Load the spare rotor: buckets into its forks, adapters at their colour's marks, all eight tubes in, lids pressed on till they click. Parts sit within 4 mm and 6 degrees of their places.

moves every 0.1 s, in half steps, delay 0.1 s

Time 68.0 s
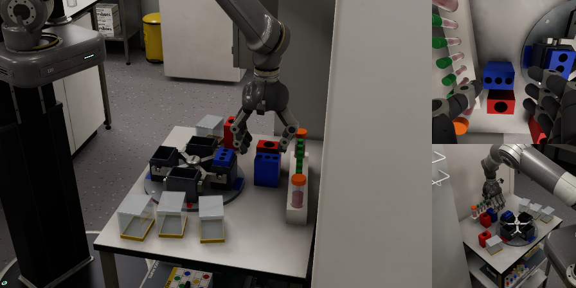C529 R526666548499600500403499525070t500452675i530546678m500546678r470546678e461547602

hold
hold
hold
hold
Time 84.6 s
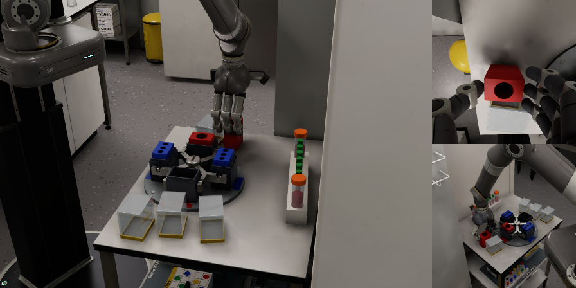C529 R507676599500600500468500405061t500457676i530542678m500542678r470542678e448529616

Rt500502500i500500499m500499500r500500499
Rt500506499i500498499m500496499r500499499
Rt500511498i500497499m500494499r500497499
R500492500t500511498
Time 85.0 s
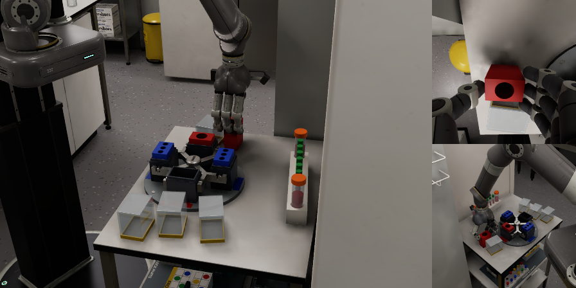C529 R507675599500600500468500405059t500459676i530538677m500541678r470538677e448529616

R500476497500498500500t500510498i500496500m500491499r500496500
R494438488500484500500t500509499m500489499r500496500
R486402475500466500500t500509499i500497500m500487498
R474398451500452500500r500497500
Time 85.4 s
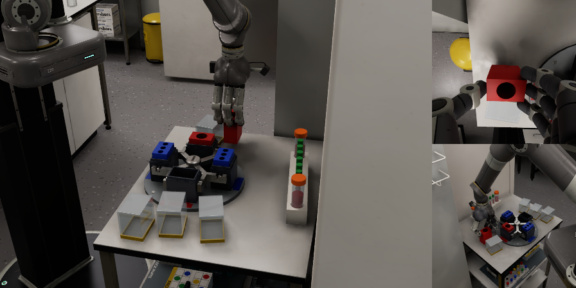C529 R507666598500600500477500403058t500462675i530534677m500543679r470534677e444525615

R465418430499442502500t500510498i500498500m500486498
R460444419499438502500
R460460416500438503500t500508499m500489499r500499500
R458474415499436502500m500490499r500501500
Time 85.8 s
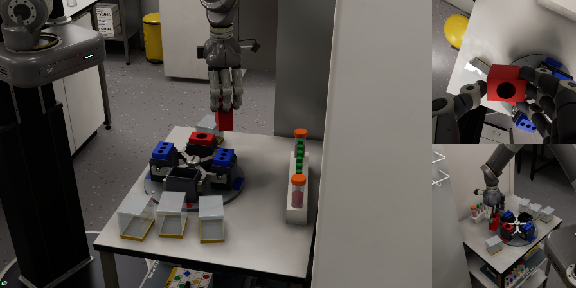C529 R499650582501600500521499402057t500462676i530532677m500543679r470533677e432512604

R458484415499436502500t500507499i500501500
R458492415499438502500t500506499
R458498412500438500500t500504499i500502500m500490498r500501500
R455504410500438500500
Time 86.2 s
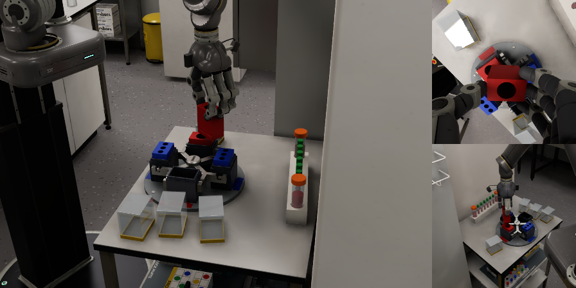C529 R488647560501600499569499428058t500462676i530532677m500543679r470534677e424507588

R453508406500438500500m500491498
R452514400499440502500t500505499m500489498
R450520399499446502500t500507499i500499500m500487498
R461524422500462500500t500508498r500499500
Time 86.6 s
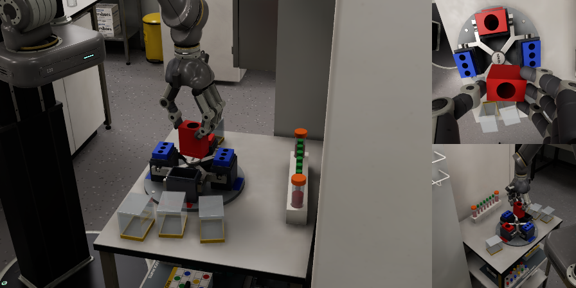C529 R479649541501600499592499462058t500461676i530533677m500543678r470534677e421507578

R474522448498482499500
R488510476498494499500m500488498
R496502495m500490499
hold
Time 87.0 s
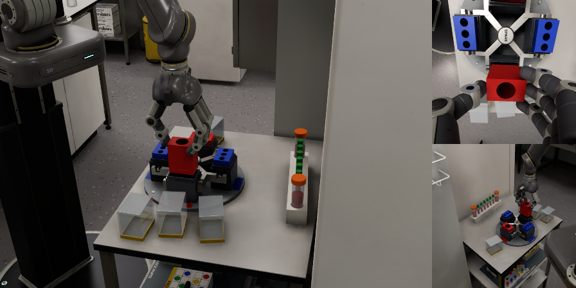C529 R474653531501600500597499474058t500462676i530533677m500543678r470533677e420509569

hold
R499510502500500500500t500507499m500487498r500501500
R498524503
R496540502502500501500
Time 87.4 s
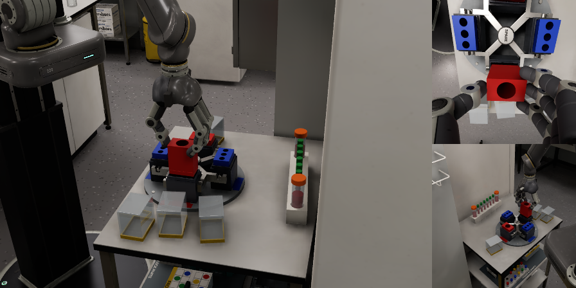C529 R474655532501600499597499474058t500462676i530533677m500543679r470534677e421510569

R500552500
R500558500501500498500t500507499m500489498
R500554500
R499540502t500506499
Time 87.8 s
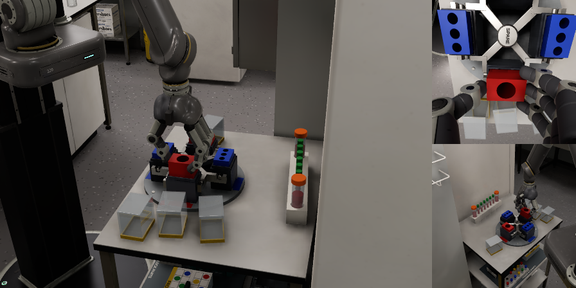C529 R473668532501600501597499474058t500462676i530533677m500543679r470534677e428517563

R500524500m500490498
R500510500
hold
hold
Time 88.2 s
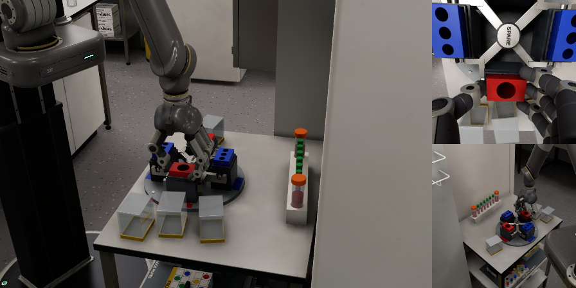C529 R474672532501600500597499475058t500462676i530532677m500543678r470534677e429519562

R500502500t500505499m500491499
Rt500502500m500497500
Rt500499500i500501500m500501500
R500498500t500498500i500503500m500502500r500502500
R500486500t500496500i500504500m500503500r500504500
R500472500t500495500i500505500m500504500r500505500
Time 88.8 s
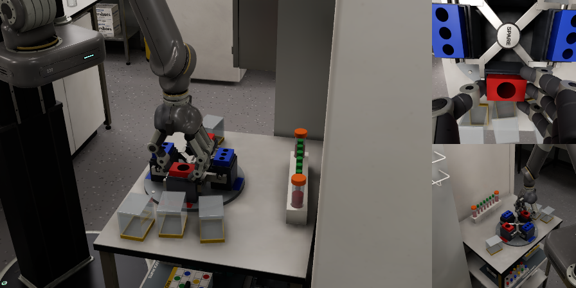C529 R474671532501600500597499474061t500460676i530534677m500545679r470535677e429519562

R500470500t500492500i500511501m500507500r500512501
R500476500m500503500
R500488500m500499499r500507500
Ri500503500m500496500r500502500
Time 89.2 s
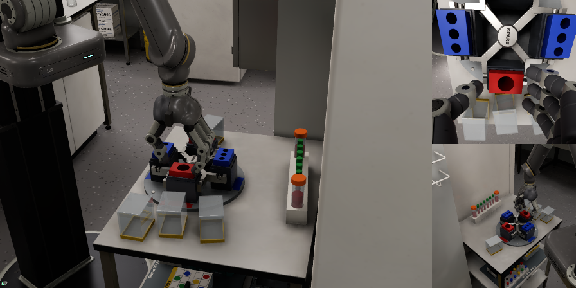C529 R474666532502600500597498474073t500453676i530544678m500550679r470545678e426516564

Rm500497500
Ri500501500
R504498501t500504500i500496500m500496500r500496500
R524488511499498502500t500512500i500488500m500488500r500488500
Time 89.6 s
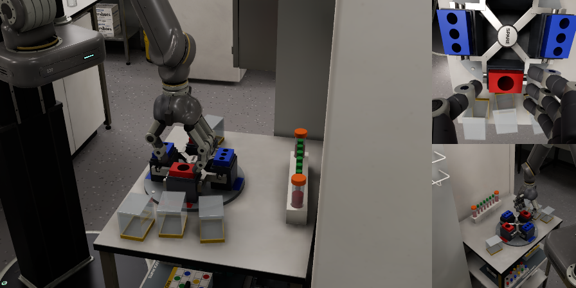C529 R474665532502600500597499474071t500452676i530546678m500546678r470546678e426515564

R552480524497496500500t500512500i500488500m500488500r500488500
R584478537493490500500t500501500i500499500m500499500r500499500
R604480547490486500500t500505499i500498499m500497499r500498499
R615484550487484501500t500504500i500496500m500496500r500496500
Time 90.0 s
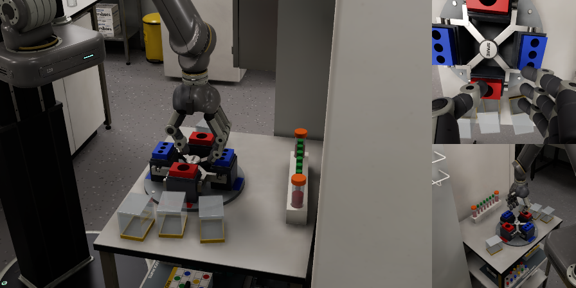C529 R488661538501600497598498480054t500460676i530537678m500538678r470538678e430516569

R616488551486482499500t500504500i500497500m500497500r500497500
R616488551484480498500t500506499i500496500m500496500r500496500
R615488550484480498500t500502500i500498500
R615492553485480497500t500503500
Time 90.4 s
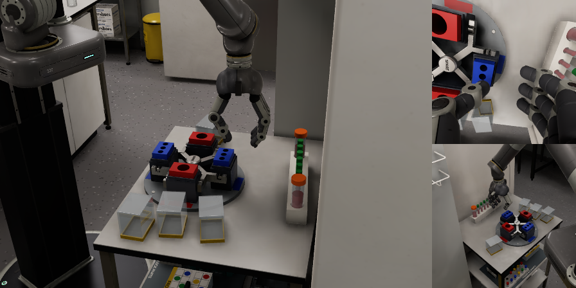C529 R517658550503599485600497496044t500466675i530533678m500533678r470533678e445525584

R615494553485480497500t500500501
R615496550487482498500r500499500
R612498547490486497500t500499500
R586504538492490497500
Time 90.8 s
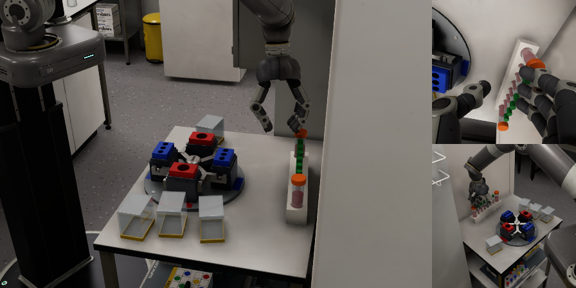C529 R540657560506597477600496509043t500466676i530532678m500533678r470533678e453534592

R555508526
R527504510
R507500500500498497500
hold
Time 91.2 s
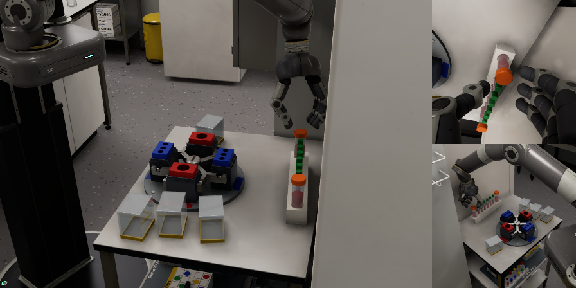C529 R551658565507596475599496512044t500466676i530532678m500533678r470532678e459545596

hold
R500510500
R501520498
R500528497
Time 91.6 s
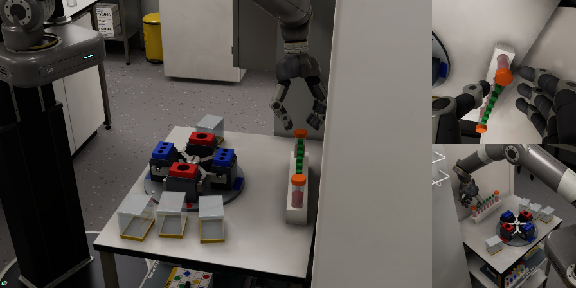C529 R551660565508596475599495513044t500466676i530532678m500533678r470532678e459545596

R498530499
R498526499
R500516500
hold
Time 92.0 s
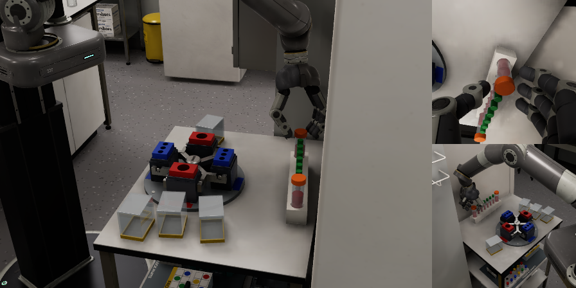C529 R551665564508596475599495512044t500466676i530532678m500533678r470532678e461548595

hold
R500500500
hold
Rt500504500i500496500m500496500r500496500
Rt500507500i500494500m500493500r500493500
R500502500t500503500i500498500m500498500r500499500
